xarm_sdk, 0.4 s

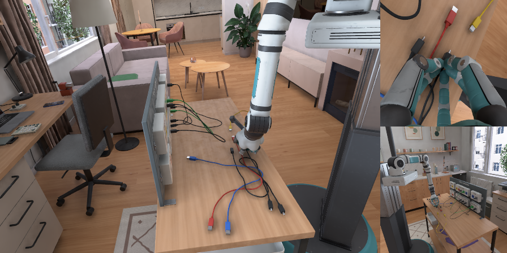R 333 274 837, 30 -54 -79, -95 -25 -19, 9, tips 0 -12 146, 11 -4 146, 7 10 145, -7 11 146, -12 -6 146. Base. Camera 108 1088 1410, 45 -75 -48, -88 -47 -9
arm.set_servo_cartesian([332.9, 274.2, 837.1, -166.8, -35.8, -83.1])
arm.set_gripper_position(47)
arm.move_thumb(0.0, -12.2, 145.6)
arm.move_index(10.5, -3.6, 145.5)
arm.move_middle(7.0, 9.6, 145.5)
arm.move_ring(-6.6, 11.3, 146.3)
arm.move_little(-12.1, -5.7, 146.3)
base.move(0.0, 0.0, 0.0)

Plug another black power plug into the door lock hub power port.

arm.set_servo_cartesian([332.7, 274.4, 857.0, -166.8, -35.9, -83.1])
arm.set_gripper_position(0)
arm.move_thumb(0.0, -10.9, 145.5)
arm.move_index(8.1, -2.7, 144.4)
arm.move_middle(5.4, 7.4, 144.2)
arm.move_ring(-4.9, 6.3, 143.7)
arm.move_little(-8.8, -3.3, 144.5)
